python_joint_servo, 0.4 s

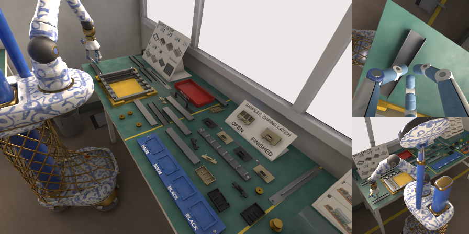R joints -58 42 -4 103 5 35 51, 332 384 39, 1 0 -100, 100 0 1, 12, tips 0 -14 146, 12 7 146, -12 7 146. Torso joints 592. Base. Camera 90 -990 677, 43 62 -66, 85 -53 6
arm.servo_j([-1.014, 0.729, -0.076, 1.794, 0.081, 0.615, 0.890])
arm.gripper.move(0.012)
arm.move_thumb(0.000, -0.014, 0.146)
arm.move_index(0.012, 0.007, 0.146)
arm.move_middle(-0.012, 0.007, 0.146)
torso.move(0.592)
base.move(0.000, 0.000, 0.000)

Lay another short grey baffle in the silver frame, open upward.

arm.servo_j([-1.009, 0.738, -0.072, 1.799, 0.081, 0.596, 0.884])
arm.move_index(0.011, 0.007, 0.146)
arm.move_middle(-0.012, 0.006, 0.146)
